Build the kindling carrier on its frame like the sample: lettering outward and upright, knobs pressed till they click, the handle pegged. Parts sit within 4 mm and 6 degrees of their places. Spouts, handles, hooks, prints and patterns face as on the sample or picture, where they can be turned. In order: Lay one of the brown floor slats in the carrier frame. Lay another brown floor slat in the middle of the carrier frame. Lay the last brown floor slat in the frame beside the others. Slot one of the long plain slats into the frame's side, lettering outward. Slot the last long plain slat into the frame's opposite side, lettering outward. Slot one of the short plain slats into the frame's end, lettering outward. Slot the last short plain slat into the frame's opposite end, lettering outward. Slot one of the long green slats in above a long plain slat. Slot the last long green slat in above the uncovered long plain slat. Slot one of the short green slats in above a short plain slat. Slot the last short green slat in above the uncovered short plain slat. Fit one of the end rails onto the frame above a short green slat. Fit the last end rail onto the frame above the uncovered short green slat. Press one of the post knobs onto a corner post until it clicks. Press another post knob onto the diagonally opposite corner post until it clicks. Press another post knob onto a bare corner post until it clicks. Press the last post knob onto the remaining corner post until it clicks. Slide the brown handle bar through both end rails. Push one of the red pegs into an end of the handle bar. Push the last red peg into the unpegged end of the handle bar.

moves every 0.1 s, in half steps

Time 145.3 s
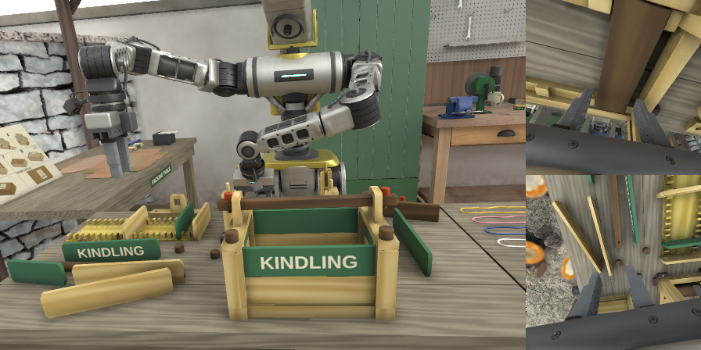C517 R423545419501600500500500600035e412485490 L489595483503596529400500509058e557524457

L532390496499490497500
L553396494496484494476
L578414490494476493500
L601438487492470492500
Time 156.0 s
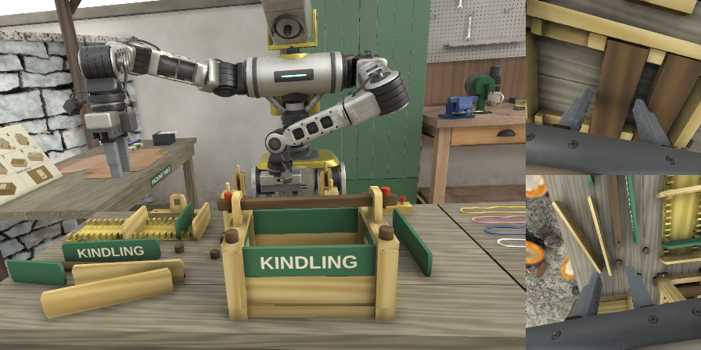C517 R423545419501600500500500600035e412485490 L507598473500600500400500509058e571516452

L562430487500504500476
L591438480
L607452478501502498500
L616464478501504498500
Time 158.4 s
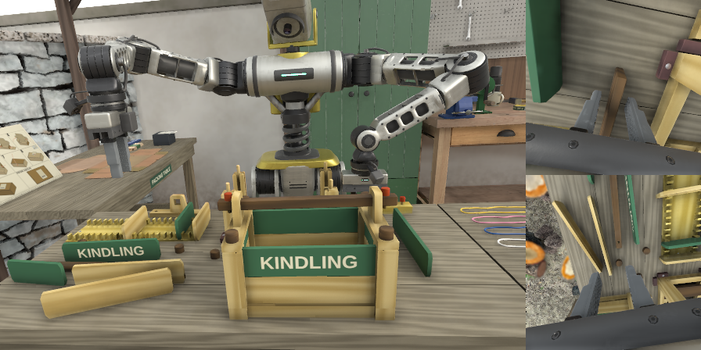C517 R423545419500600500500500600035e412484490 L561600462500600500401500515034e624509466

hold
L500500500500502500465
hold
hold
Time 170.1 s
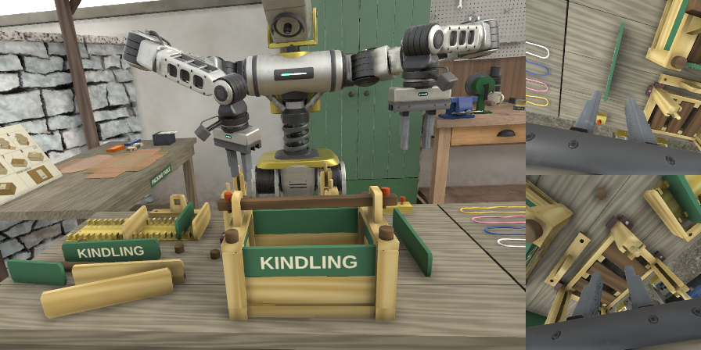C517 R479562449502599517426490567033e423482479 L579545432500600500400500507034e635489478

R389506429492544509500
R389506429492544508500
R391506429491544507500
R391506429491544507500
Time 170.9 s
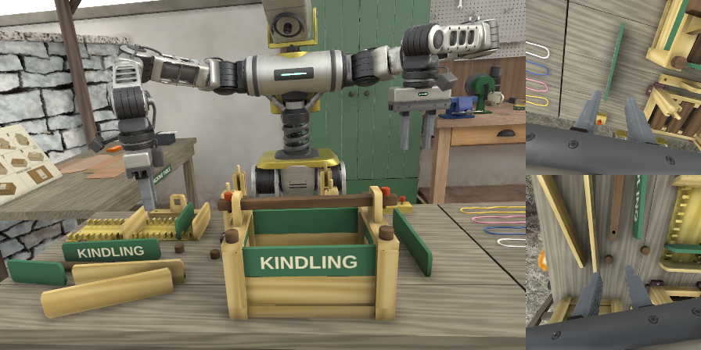C517 R431565418501600504484496599033e416490484 L579545432500600500400500507034e635489478

R428518450493530501500
R454522465495518502500
R476522481497510501500
R493514491497504501500
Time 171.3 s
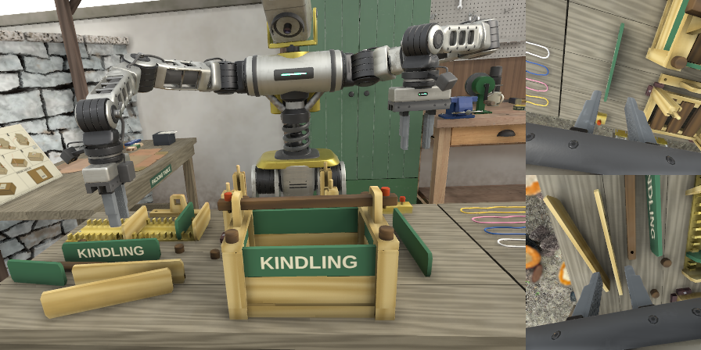C517 R420569411500600501500499600033e419496480 L579545432500600500400500507034e635489478

hold
R500500500
hold
R500504500
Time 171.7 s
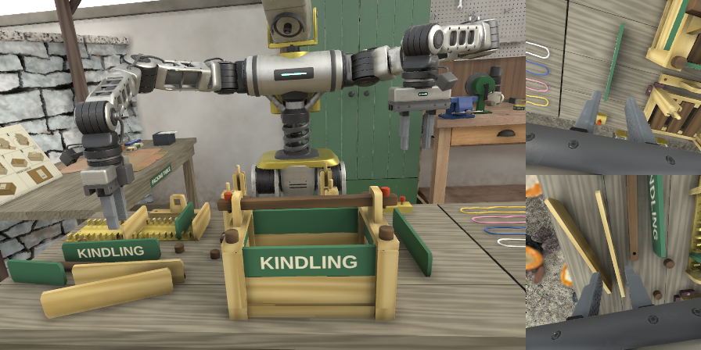C517 R420570410500600500500500600033e418496480 L579545432500600500400500507034e635489478

R502522501
R500546500
R499574497
R501590498
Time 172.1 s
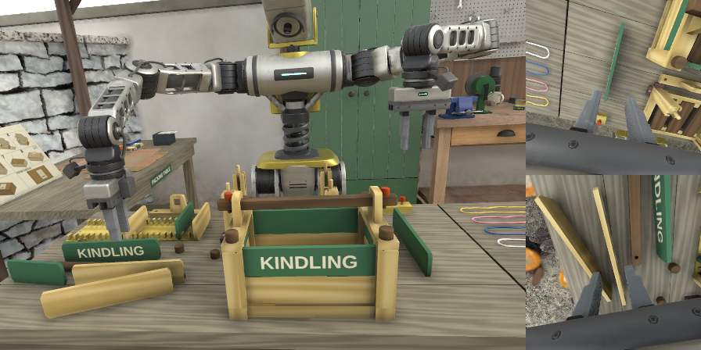C517 R419579410500600500500500600033e420501479 L579545432500600500400500507034e635489478

R501588498
R500572500
R500554500
R500538500500500500500
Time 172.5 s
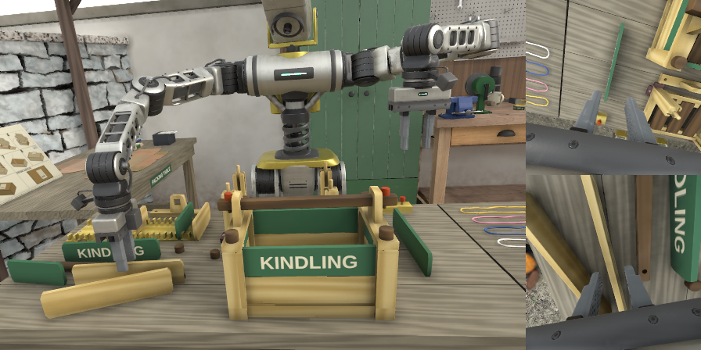C517 R420595410500600500500500600033e423511476 L579545432500600500400500507034e635489478

R500522500
R500510500
hold
hold
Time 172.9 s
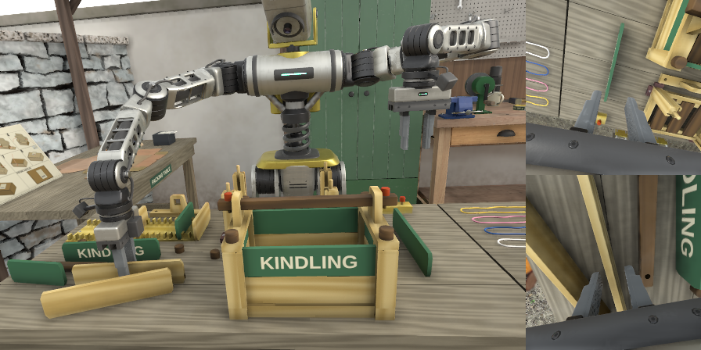C517 R420598410500600500500500600033e425513475 L579545432500600500400500507034e635489478

R500500500500500500467
hold
hold
hold
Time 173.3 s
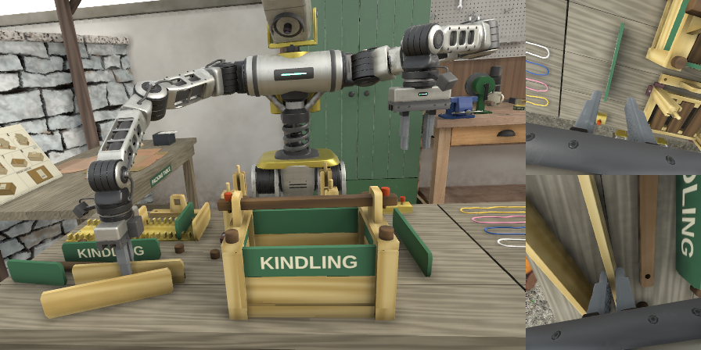C517 R420598410500600500500500600008e425513475 L579545432500600500400500507034e635489478

hold
hold
R500476500
R500448500
R504412502
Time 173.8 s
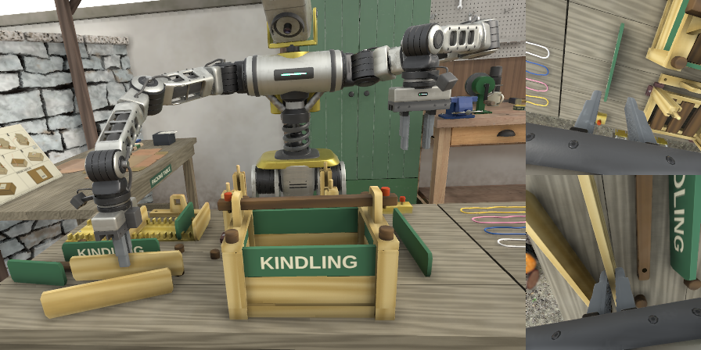C517 R420591410500600500500500600008e423510476 L579545432500600500400500507034e635489478

R509390504
R518376510
R530376515e480424526
R549382523500502500500e485428526
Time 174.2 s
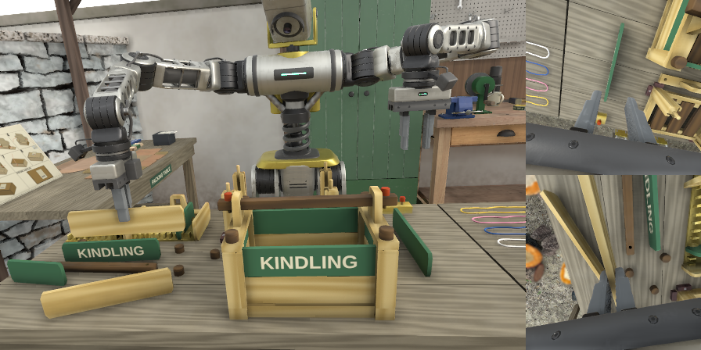C517 R425565413500600499501501600008e417494482 L579545432500600500400500507034e635489478

R566396533e489436526
R586422543503504499500
R602448550503504499500
R612476554
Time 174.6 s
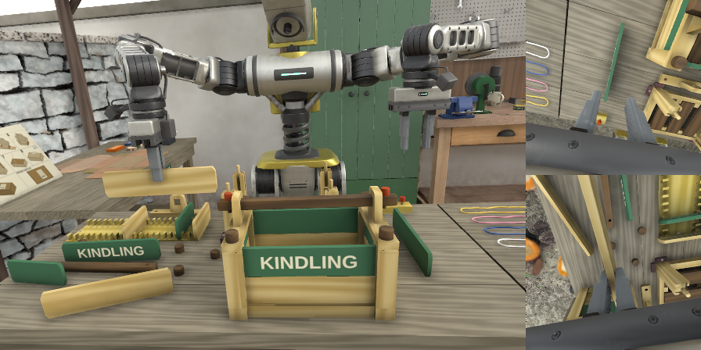C517 R444550422500600500503500600008e415483487 L579545432500600500400500507034e635489478

R617494557500504500500
R619502557e519476491
R619504557501502498500e529474482
R618504559501504498500e539476475
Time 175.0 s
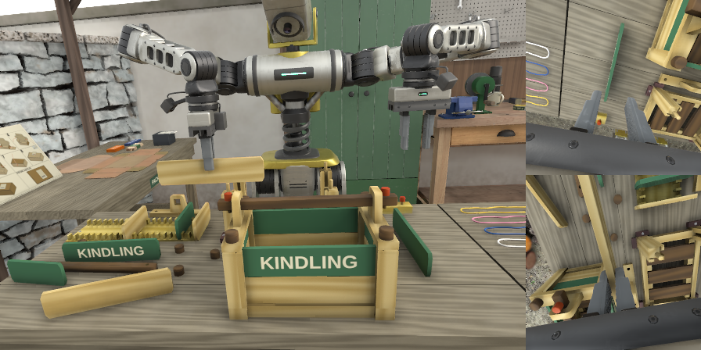C517 R469550435499600500505500600008e419478485 L579545432500600500400500507034e635489478

R618504559e548480468
R617506557501504498500e556480465
R614508555501504498500
R601512550
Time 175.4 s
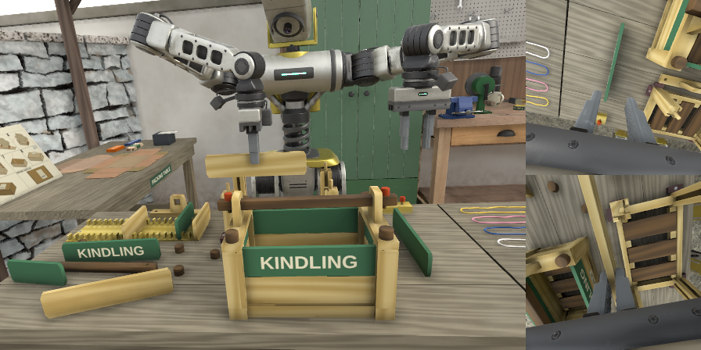C517 R494551447500600500508500600008e431473478 L579545432500600500400500507034e635489478

R582516542500502500500
R554520527
R529522513
R513514506501500498500
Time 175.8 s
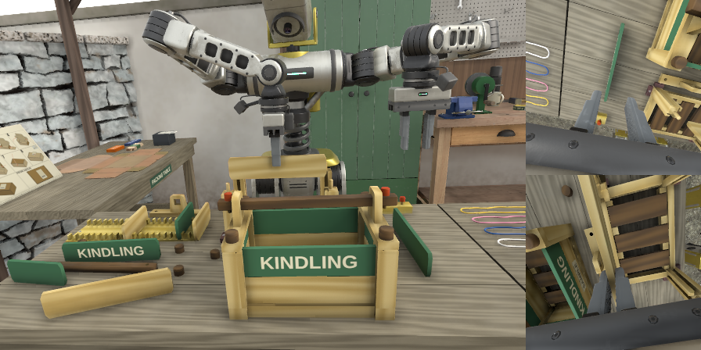C517 R505556452499600500509500600008e441473473 L579545432500600500400500507034e635489478

hold
hold
hold
R498522499
R499542497
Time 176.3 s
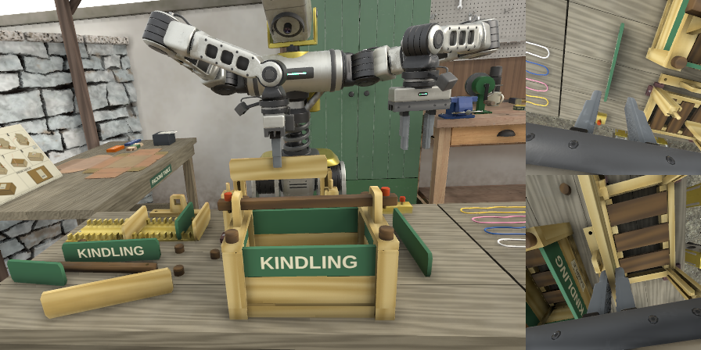C517 R505557452500600500509500600008e441474472 L579545432500600500400500507034e635489478

R500544500
R500538500
R500538500e510512491
R500542500
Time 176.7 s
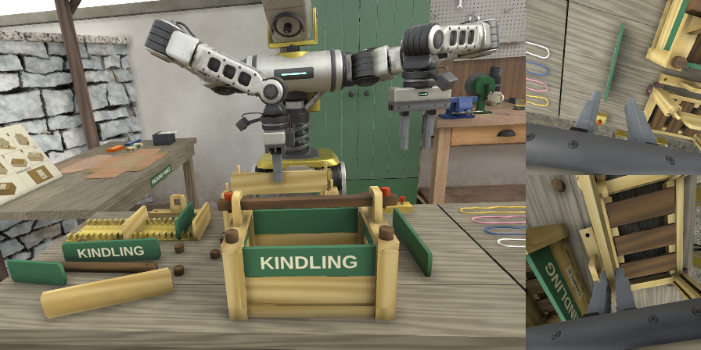C517 R505567452500600500509500600008e443479469 L579545432500600500400500507034e635489478

R500540500
R500536500
R500520500
hold
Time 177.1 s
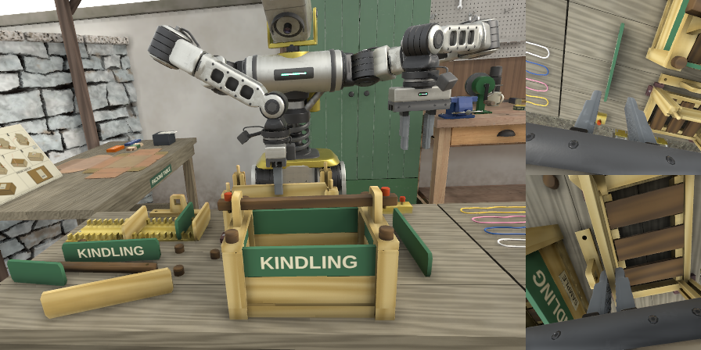C517 R505574452500600500509500600008e445482468 L579545432500600500400500507034e635489478

R500500500
hold
R500502500
R500516500
R500532500
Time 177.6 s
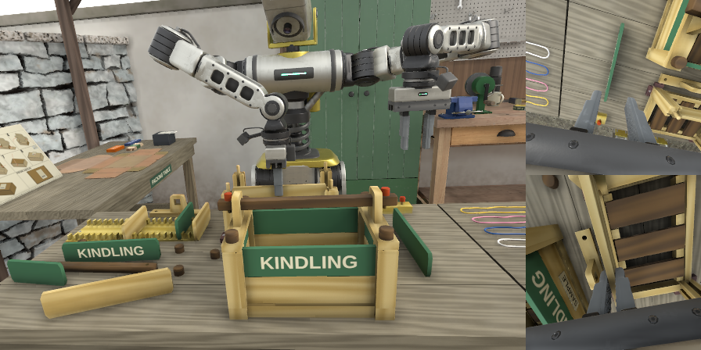C517 R505575452500600500509500600008e445483467 L579545432500600500400500507034e635489478

R500550500
R500562500
R502558501
R500544500
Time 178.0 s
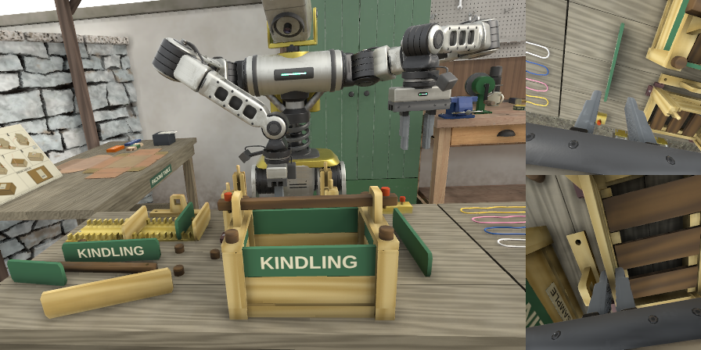C517 R505587452500600500509500600008e447490465 L579545432500600500400500507034e635489478

R500530500
R500520500
R500510500
hold
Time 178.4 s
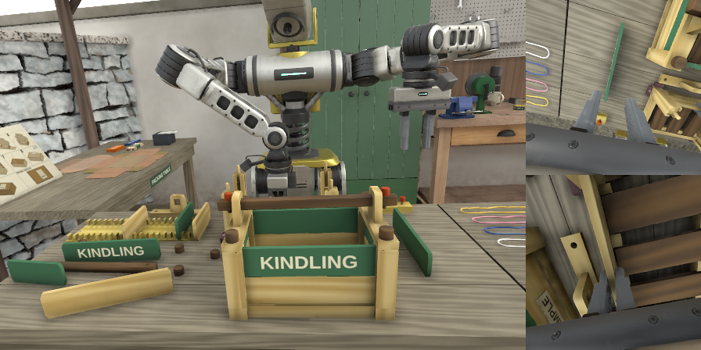C517 R505592452500600500509500600008e448494464 L579545432500600500400500507034e635489478

hold
R500500500500502500519
hold
hold
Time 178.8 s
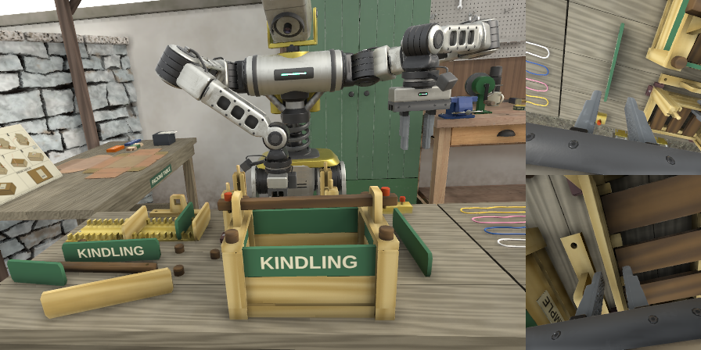C517 R505592452500600500510500600027e449494464 L579545432500600500400500507034e635489478

hold
hold
hold
hold
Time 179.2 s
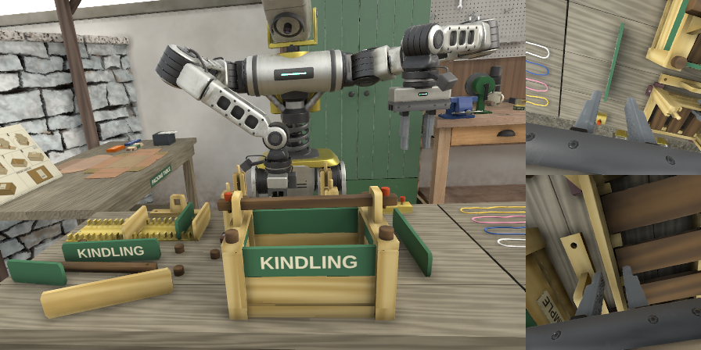C517 R505592452500600500510500600027e449494464 L579545432500600500400500507034e635489478

hold
hold
R500478500
R500450500e490462509
R496416498e480444517
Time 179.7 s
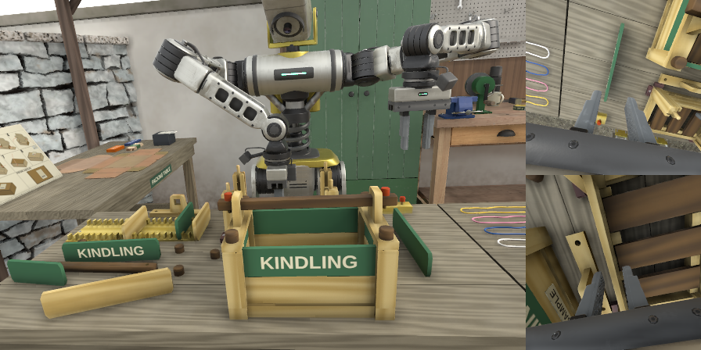C517 R505585452500600500510500600027e447490465 L579545432500600500400500507034e635489478

R493392495500498500500e469434526
R480382487500496500500e459434535
R466384477498496499500
R442410462498492499500
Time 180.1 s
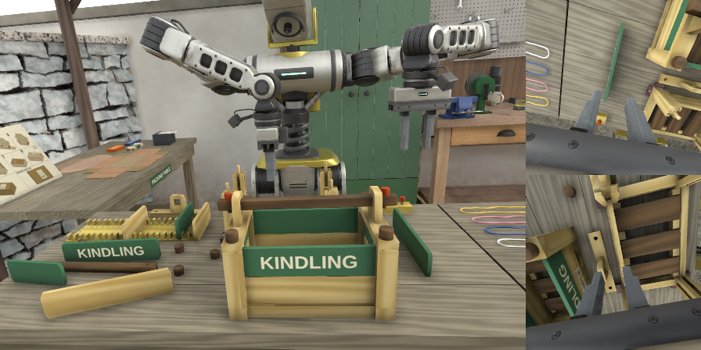C517 R499560448501600499507501600027e439477472 L579545432500600500400500507034e635489478

R421444447497490501506
R405488433497488501500
R400524429496486500500
R397546430496486498500
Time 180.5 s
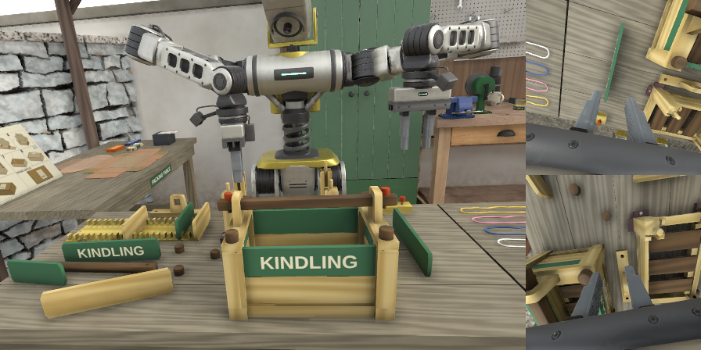C517 R479559434501600496497504600033e426479478 L579545432500600500400500507034e635489478

R398552433496486500500e467538512
R400554433496488500500e478536506
R403552432494488499500
R401554432494486499500
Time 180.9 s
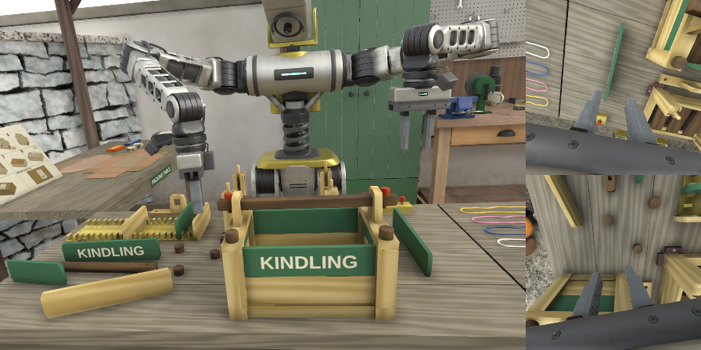C517 R457571420503600493488507599033e420488480 L579545432500600500400500507034e635489478

R401554432495486502500
R404552431495488502500
R407550432494488499500
R417544440494488499500
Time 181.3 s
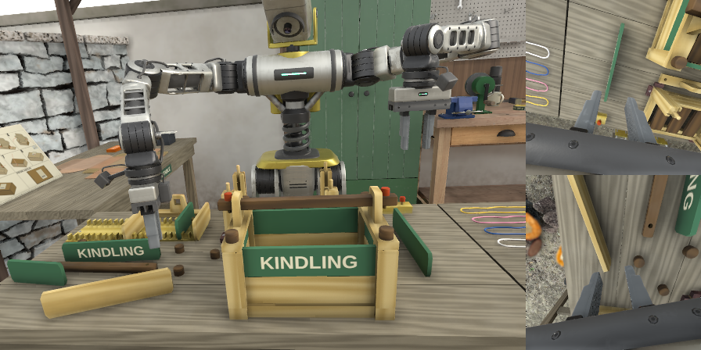C517 R436582405503600491479510597033e421500477 L579545432500600500400500507034e635489478

R432538451496490500500
R452526464497492501500
R472516475497494501500
R488508486
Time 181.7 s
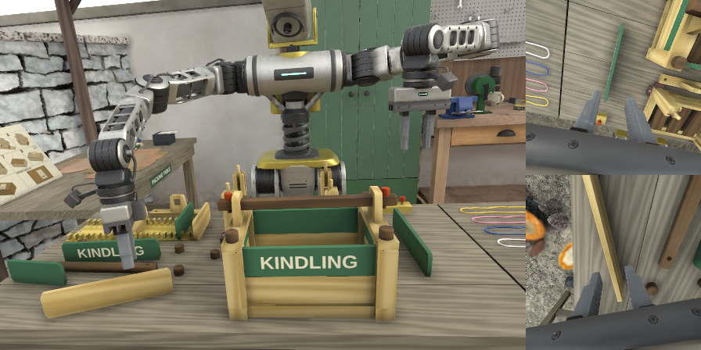C517 R426587399503599489474511596033e427509473 L579545432500600500400500507034e635489478

hold
hold
R500500500
R500502500
R501514498
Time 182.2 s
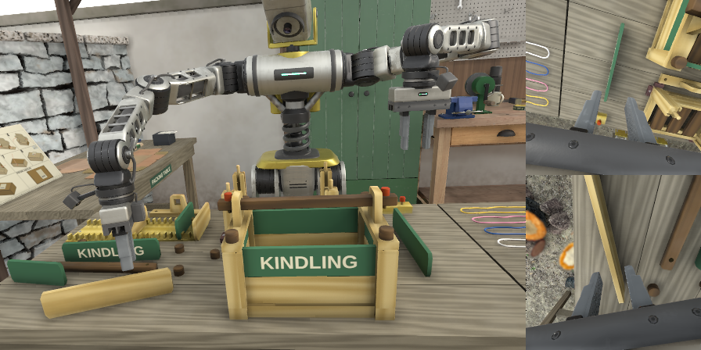C517 R426587399503599489474512596033e427509473 L579545432500600500400500507034e635489478

R502528496
R502538494
R502540494
R502534496
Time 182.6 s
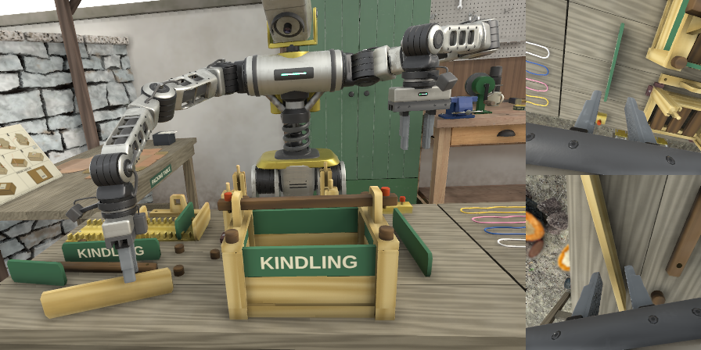C517 R427594398503599489474512596033e432515471 L579545432500600500400500507034e635489478

R502524496
R501514498
R501508498
hold
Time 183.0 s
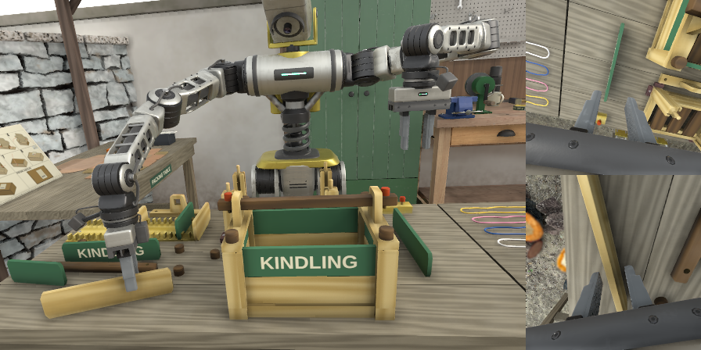C517 R427598397503599489474512596033e435518470 L579545432500600500400500507034e635489478

hold
hold
R500498500500500500467
hold
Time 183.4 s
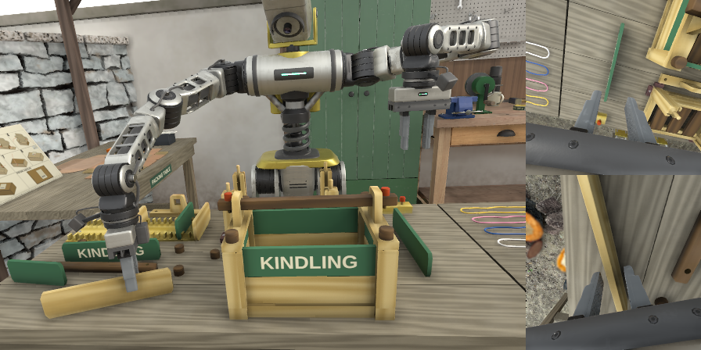C517 R427598397503599489474512596016e435518470 L579545432500600500400500507034e635489478

hold
hold
hold
hold
R500480500
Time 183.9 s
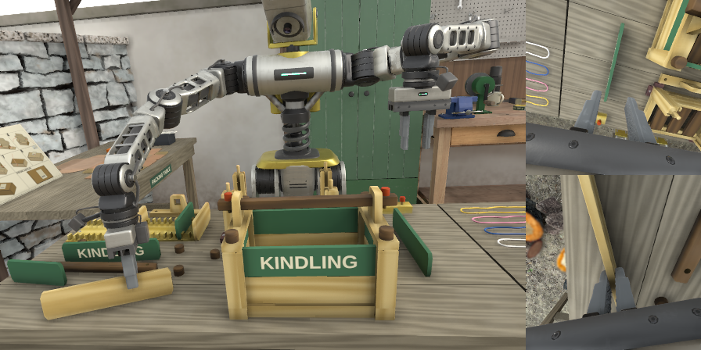C517 R427598397503599489474512596008e435518470 L579545432500600500400500507034e635489478

R499454502
R502420505
R509398510500502500500
R519386517e457414525 Le500502500
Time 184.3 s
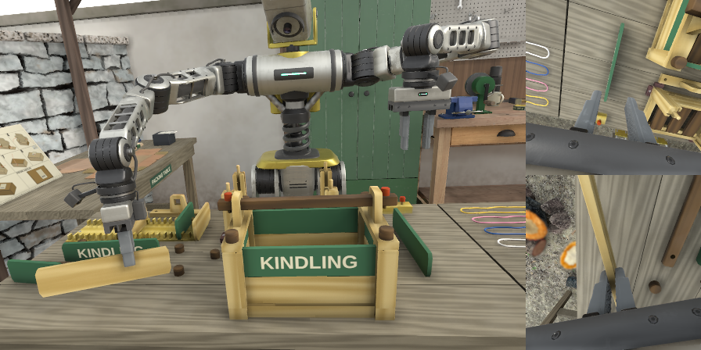C517 R428583398503599488475512596008e427507473 L579545432500600500400500507034e635489478

R527388529502502501500
R542396544503504499500
R555410559503506499500
R570436571504508500500
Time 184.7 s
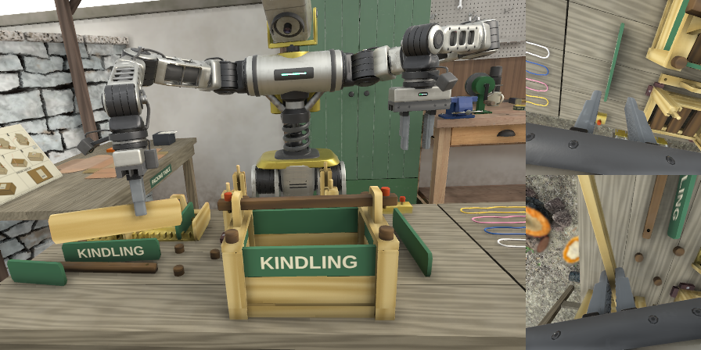C517 R436561407503599489477512597008e418490482 L579545432500600500400500507034e635490478

R581458580504510500500
R586478584504510500500e486464529
R587490587504508500500e493468521
R588496590505508498500
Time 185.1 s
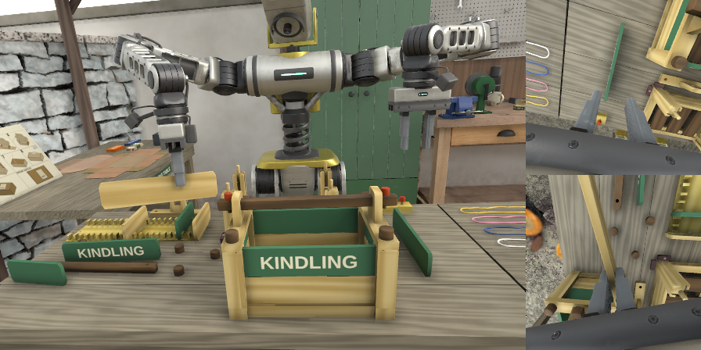C517 R454554425502600491484509598008e414482488 L579545432500600500400500507034e635490478

R590496591505510498500
R590496589504510500500
R589496588504510500500
R589496588504510500500e531472483
